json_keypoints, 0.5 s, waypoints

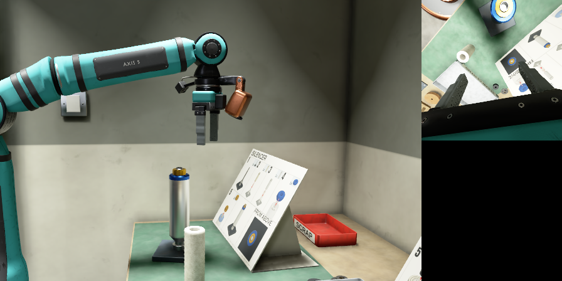R 550 21 1162, 0 0 -100, 46 89 0, 93. Camera 396 -983 1268, 16 98 -11, 99 -16 1
{"arm": {"points": [550.0, 21.6, 1282.2, 523.9, -29.1, 1162.5, 575.3, 71.5, 1161.9]}}

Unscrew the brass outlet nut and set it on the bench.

{"arm": {"points": [512.7, 71.4, 1259.4, 471.6, 38.1, 1139.3, 554.0, 104.9, 1139.4]}}
